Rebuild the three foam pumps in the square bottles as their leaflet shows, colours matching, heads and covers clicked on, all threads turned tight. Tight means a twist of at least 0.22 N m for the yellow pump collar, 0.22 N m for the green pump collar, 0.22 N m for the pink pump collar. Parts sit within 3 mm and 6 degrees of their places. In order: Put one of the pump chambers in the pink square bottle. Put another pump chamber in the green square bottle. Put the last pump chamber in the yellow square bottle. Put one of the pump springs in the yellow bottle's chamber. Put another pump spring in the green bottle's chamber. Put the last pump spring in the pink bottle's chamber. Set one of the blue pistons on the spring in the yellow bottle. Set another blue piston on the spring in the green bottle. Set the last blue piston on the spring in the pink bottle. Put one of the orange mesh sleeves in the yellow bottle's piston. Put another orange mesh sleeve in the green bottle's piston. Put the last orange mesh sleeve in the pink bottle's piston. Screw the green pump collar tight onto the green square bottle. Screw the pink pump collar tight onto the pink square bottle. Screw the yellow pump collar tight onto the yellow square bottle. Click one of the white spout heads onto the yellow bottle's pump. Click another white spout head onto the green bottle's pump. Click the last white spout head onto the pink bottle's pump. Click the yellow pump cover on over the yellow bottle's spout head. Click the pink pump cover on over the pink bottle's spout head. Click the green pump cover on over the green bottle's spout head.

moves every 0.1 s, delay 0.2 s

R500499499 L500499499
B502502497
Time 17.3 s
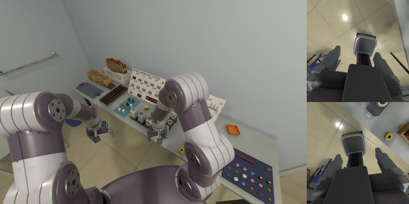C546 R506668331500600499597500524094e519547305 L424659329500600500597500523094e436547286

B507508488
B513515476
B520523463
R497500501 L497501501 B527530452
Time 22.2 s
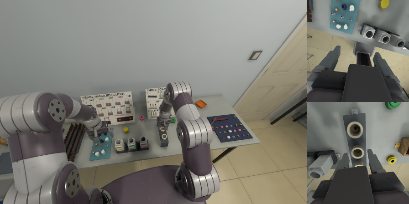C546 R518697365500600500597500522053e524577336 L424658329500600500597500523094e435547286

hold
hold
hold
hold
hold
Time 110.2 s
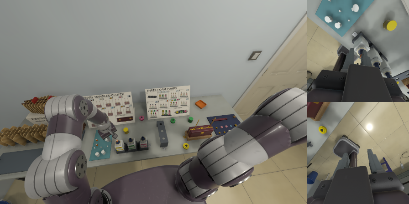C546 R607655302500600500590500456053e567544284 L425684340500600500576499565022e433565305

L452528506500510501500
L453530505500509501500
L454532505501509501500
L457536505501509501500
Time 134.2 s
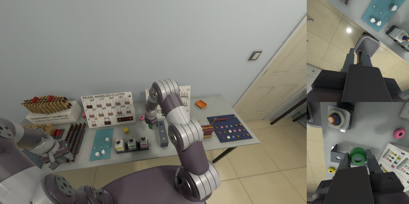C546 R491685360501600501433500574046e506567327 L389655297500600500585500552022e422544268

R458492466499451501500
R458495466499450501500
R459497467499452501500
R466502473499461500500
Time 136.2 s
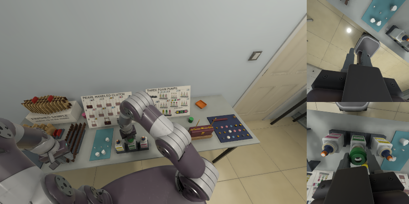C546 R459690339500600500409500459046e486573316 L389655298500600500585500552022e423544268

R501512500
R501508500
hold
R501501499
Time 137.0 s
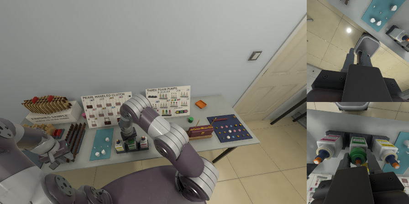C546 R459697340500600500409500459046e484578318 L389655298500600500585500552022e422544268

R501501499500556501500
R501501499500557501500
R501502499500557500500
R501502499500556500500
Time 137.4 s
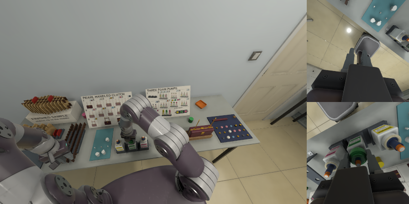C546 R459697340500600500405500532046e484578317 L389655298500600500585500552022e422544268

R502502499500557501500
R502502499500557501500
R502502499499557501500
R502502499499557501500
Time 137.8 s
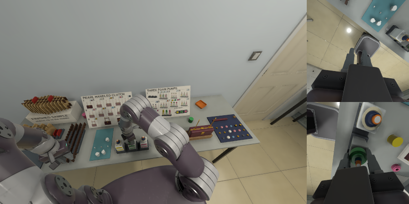C546 R459697340500600500450500587046e484579317 L389655298500600500585500552022e423544268

R502502499500558500500
R502502498500557500500e497500502 Le500501500
R502502498500556500500
R502502498499557501500 L501499500500500500500
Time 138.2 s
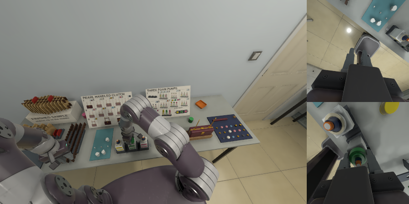C546 R459697340500600500531500595046e484579318 L389655298500600500585500552022e423544268

R502502498499557501500
R502502498499557500500
R502502498499557500500
R502502498500557501500
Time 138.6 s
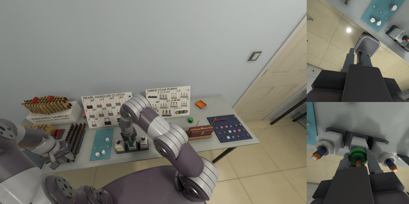C546 R459698340500600500591500541046e484579318 L389656298500600500585500552022e422545268

R502502498500557501500
R501502498499556501500
R501502498499557501500
R501502499500558501500
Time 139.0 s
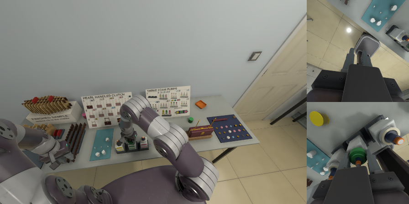C546 R459698340500600500588500452046e484580318 L389656298500600500585500552022e422545268

R501502499500557501500
R501502499500557501500
R501502499500557501500
R501502499500555501500
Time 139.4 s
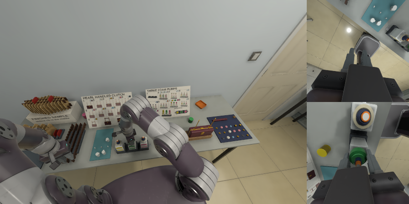C546 R459698340500600500523500403046e484580318 L389656298500600500585500552022e422545269

R501502499500546500500
R501502499500533500500
R501502499500518500500
hold
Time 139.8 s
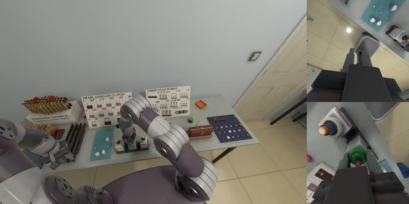C546 R459699340500600500458500409046e484580318 L389656298500600500585500552022e422545269

hold
hold
R501501499500501500510
hold
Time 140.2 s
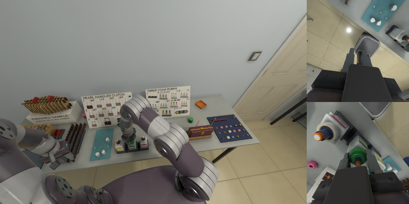C546 R459699340500600500454500411046e484580318 L389656298500600500585500552022e422545269

R501501500
hold
R502499499500487501500
R501498499500464500500
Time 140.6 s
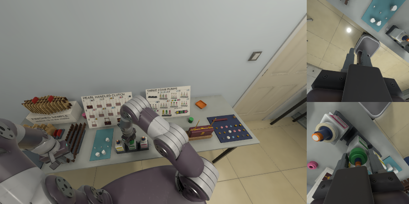C546 R459699339500600500453500412056e484580318 L389656298500600500585500552022e423545268

R501498499501447500500
R501499499501441500500 L501499499
R501499499500441500500
R501499500500441500500
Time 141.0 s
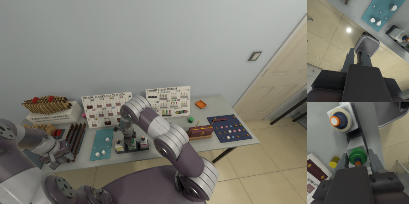C546 R459699339500600500507500400056e484580318 L389656298500600500585500552022e423545268

R501499500500441500500
R501499499500441500500
R501499499500441500500
R502499499500442500500
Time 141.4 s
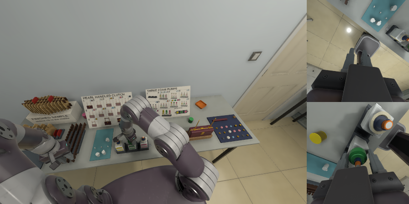C546 R459699339500600500587500451056e484580318 L389656298500600500585500552022e423545268

R502499499500442500500
R501499499501441500500
R501499500501441500500
R501499500500441499500
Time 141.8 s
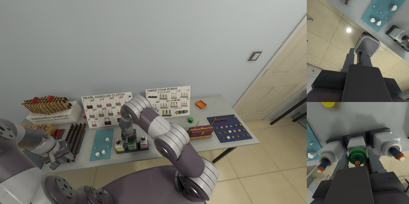C546 R459699339500600500594500534056e484580317 L389656298500600500585500552022e423545268

R501499500500441499500
R501499499500441500500
R501499499501441500500
R501499500501441500500
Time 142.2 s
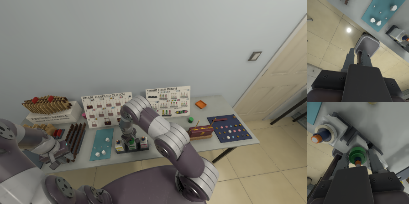C546 R459699339500600500534500594056e484580317 L389656298500600500585500552022e423545268

R501499499500441500500
R501499499500440500500
R501499500501442500500
R501499500501442500500
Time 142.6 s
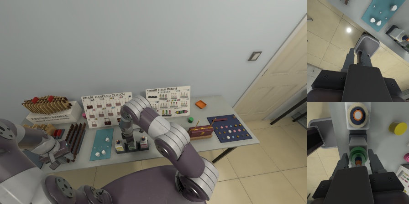C546 R459699339500600500449500586056e484580317 L389656298500600500585500552022e423545268

R501499499500447500500
R501499499500459500500
R502499499500474500492
R502499499500489500500
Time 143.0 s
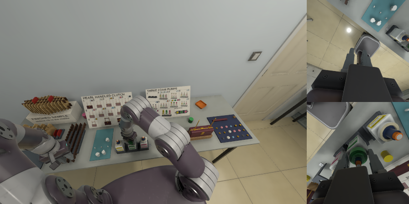C546 R459699339500600500404500528056e485580317 L389656298500600500585500552022e423545268

hold
hold
R501499499500500500492
hold
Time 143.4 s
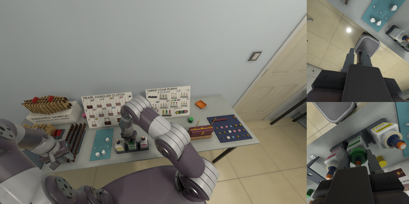C546 R459699339500600500402500519048e485580317 L389656298500600500585500552022e423545268

hold
hold
R501499500500513500492
R501499500500535500500
R501500499500551500500
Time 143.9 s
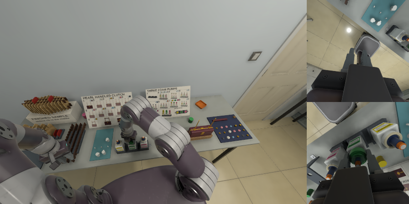C546 R459699339500600500402500521046e485580317 L389656298500600500585500552022e423545268

R501500499500557500500
R501500499500558500500
R502500499500557501500
R502500499500557500500
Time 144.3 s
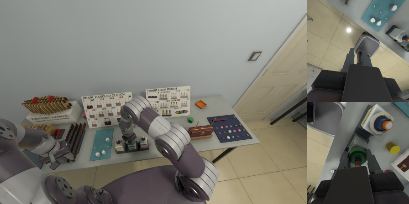C546 R459699339500600500433500574046e485580317 L389656298500600500585500552022e423545268

R502500499500557500500e497499502 Le500501500
R502500499500557500500
R502500499499557500500
R502500499499558500500
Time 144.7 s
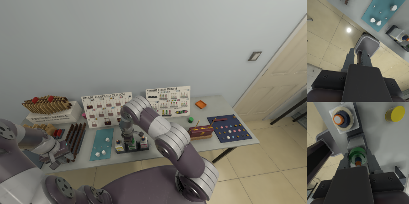C546 R459699339500600500521500598046e484580318 L389656298500600500585500552022e423545268

R502500499500557500500
R502499499500557500500
R502499499499557500500
R501499499499558500500
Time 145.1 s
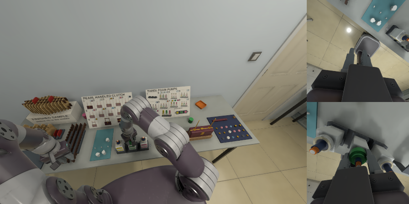C546 R459700339500600500582500558046e484581318 L389657298500600500585500552022e423545268

R501499499500557500500
R501499499500557500500
R501499499499557500500
R501499499499557500500
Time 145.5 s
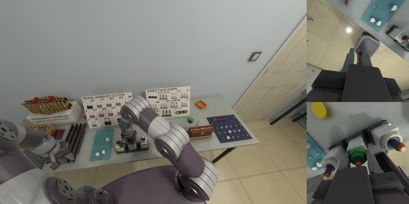C546 R459700339500600500594500467046e484581317 L389656298500600500585500552022e423545268

R501499499500558501500
R501499499500557501500
R502499499499558500500
R502499499500553500500
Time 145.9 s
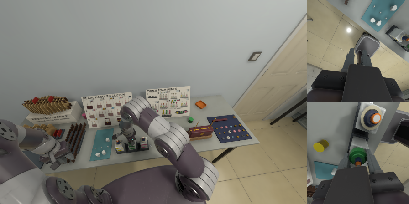C546 R459700339500600500540500408047e484581317 L389656297500600500585500552022e423545268

R502500499500542500500
R501500499500528500500
R501499499500513500500
hold
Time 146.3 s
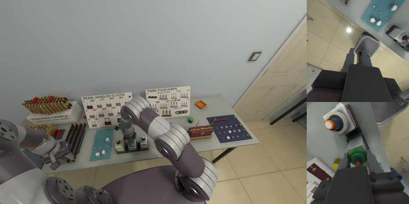C546 R459700339500600500474500404046e484581317 L389656298500600500585500552022e423545268

hold
hold
R501499499500502500514
hold
R501499499
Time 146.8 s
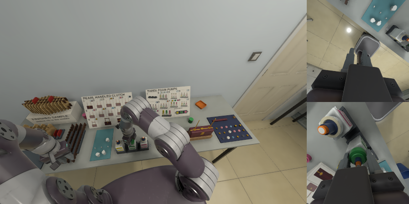C546 R459700339500600500469500405046e484581317 L389656297500600500585500552022e423545268

hold
R501499500500501501500
hold
hold
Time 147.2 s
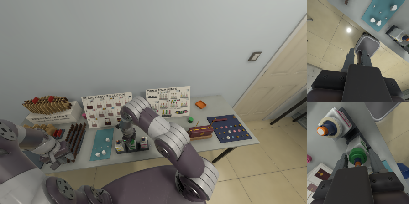C546 R459700339501600500468500405060e484581317 L389656298500600500585500552022e423545268

hold
hold
hold
R502499499
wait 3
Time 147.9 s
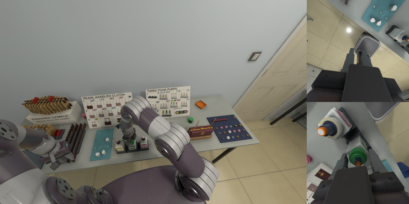C546 R459700339500600500467500405060e484581318 L389656298500600500585500552022e423545268

R501493500 Le504505497
R501485500
R502478499
R503472500500499500500
R511471508500495499500
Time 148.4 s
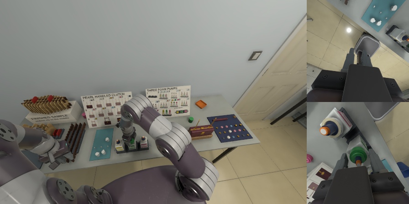C546 R459695339500600500467500405060e486577316 L389655297500600500585500552022e424545267

R520472518500490499500
R527482526500486500500
R532493530500483500500
R534503531500482500500
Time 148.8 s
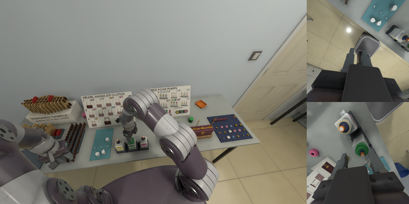C546 R465682345500600500477500403060e494568317 L389655298500600500585500552022e424545268

R534508531500483499500
R534512531500483499500
R534516531501483500500
R533521529501483500500
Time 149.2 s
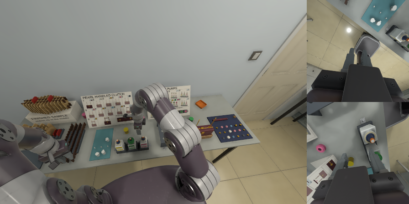C546 R478684358500600499502499400060e502571326 L389655298500600500585500552022e424545267

R530524527501484499500
R522524519501489499500
R513521511501494500500
R506512504
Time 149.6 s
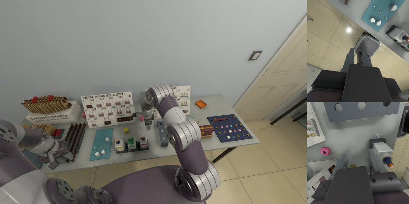C546 R489692369500600499524499403060e507577333 L389655297500600500585500552022e423545267

R502504500501499500500
hold
hold
B501501500
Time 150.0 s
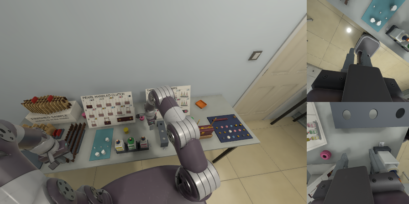C546 R493698372500600500529500404060e509582336 L389655297500600500585500552022e424545267

B505506500
B512517500
B520529500
R495500501 B527539500
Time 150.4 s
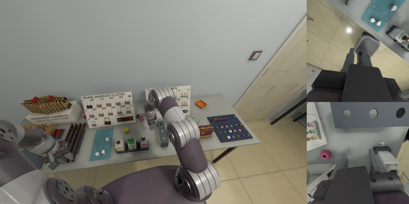C546 R492698372500600500529500404060e507582337 L388654298500600500585500552022e422545268

B531546500
B534550500
B534549500
B531545500
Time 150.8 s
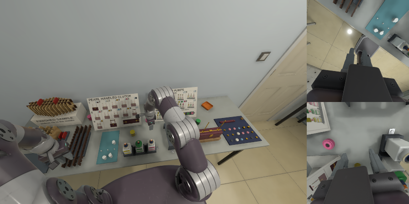C546 R492698372500600500529500404060e508583337 L388655298500600500585500552022e423545267

B526538500
B519527500
B511516500
hold
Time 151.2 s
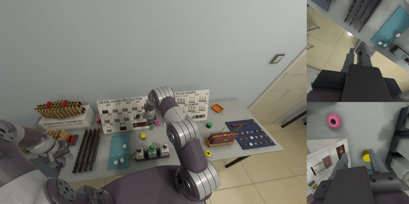C547 R494698371500600500529500404060e510582336 L390655297500600500585500552022e425545266

hold
hold
hold
hold
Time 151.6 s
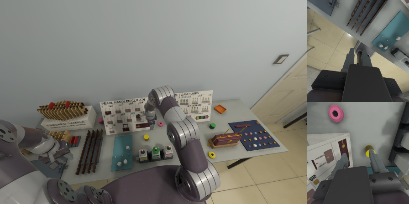C546 R493698372500600500529500404060e508582337 L389654297500600500585500552022e424545267

hold
hold
hold
R510491506500496500500
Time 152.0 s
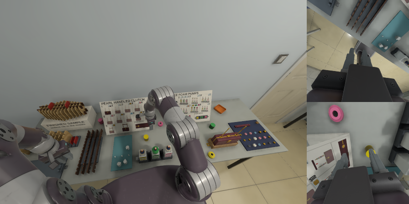C546 R493698372500600500529500404060e509582336 L389655297500600500585500552022e424545267

R518484515500491500500
R527486525500486500500
R533494530500483500500
R536503532500482500500
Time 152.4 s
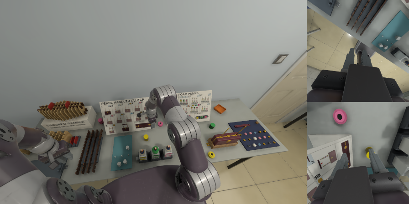C546 R497694376500600500537500407060e514581338 L389655297500600500585500552022e424545267

R535511531500483500500
R529525525501486499500
R521536517501490499500
R511537508501494500500
